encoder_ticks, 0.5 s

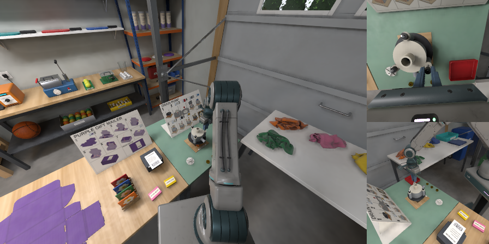R joints 13 44 -3 90 3 46 -46, 610 -147 165, 1 0 -100, 47 -88 0, 15. Torso joints 604. Base. Camera 5 135 821, 72 -13 -68, -18 -98 0
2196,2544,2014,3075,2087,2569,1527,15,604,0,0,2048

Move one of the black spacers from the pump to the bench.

2247,2516,2018,3180,2086,2493,1477,0,604,0,0,2048
